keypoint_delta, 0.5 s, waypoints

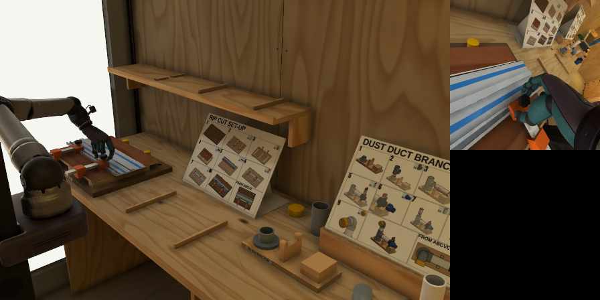R -509 710 1715, -2 100 0, 95 1 -31, 44, tips 15 17 125, 24 76 126, 6 76 125, -10 40 66, -22 40 58. Base. Camera 811, 0 37 93, 100 1 0

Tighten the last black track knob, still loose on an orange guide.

R497499497523501425485500574t500500500i500500500m500500500r500500501l501499502 B500500500
